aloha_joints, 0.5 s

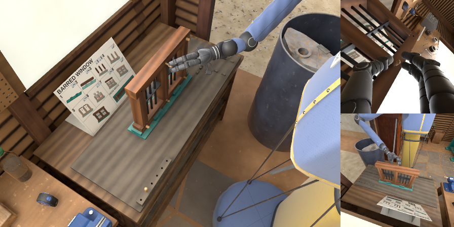R joints 41 67 -93 119 30 -2 16, 677 -187 327, 73 67 -13, -32 50 80, 19, tips 0 -22 176, 15 19 178, -15 21 178. Torso joints 934. Base. Camera 345 605 1239, 22 -51 -83, -91 -41 0
[0.720, 1.165, -1.619, 2.076, 0.527, -0.035, 0.279, 0.13, 0.000, -0.022, 0.176, 0.015, 0.019, 0.178, -0.015, 0.021, 0.178, 0.934, 0.000, 0.000, 0.000]

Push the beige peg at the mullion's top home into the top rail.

[0.700, 1.184, -1.619, 2.133, 0.540, -0.060, 0.245, 0.13, 0.000, -0.022, 0.176, 0.015, 0.020, 0.178, -0.015, 0.020, 0.178, 0.934, 0.000, 0.000, 0.000]
